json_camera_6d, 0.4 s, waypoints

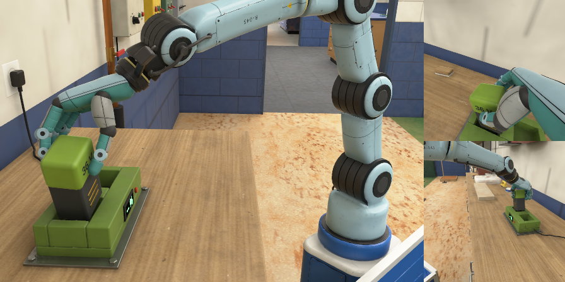R -228 34 686, -15 99 -5, -99 -15 -3, 53, tips 26 20 148, 25 91 149, 4 89 149, -16 86 145, -33 98 130. Camera 425, 1 -94 -35
{"arm": {"position": [-0.228, 0.034, 0.686], "rotation": [0.039, -0.045, -0.998, -0.989, -0.147, -0.032], "gripper": 0.053, "thumb": [0.026, 0.020, 0.148], "index": [0.025, 0.091, 0.149], "middle": [0.004, 0.089, 0.149], "ring": [-0.016, 0.086, 0.145], "little": [-0.033, 0.098, 0.130]}}

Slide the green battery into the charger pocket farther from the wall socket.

{"arm": {"position": [-0.229, 0.030, 0.685], "rotation": [0.044, -0.063, -0.997, -0.987, -0.160, -0.033], "gripper": 0.038, "thumb": [0.026, 0.061, 0.136], "index": [0.024, 0.068, 0.144], "middle": [0.005, 0.078, 0.146], "ring": [-0.015, 0.081, 0.143], "little": [-0.033, 0.098, 0.130]}}
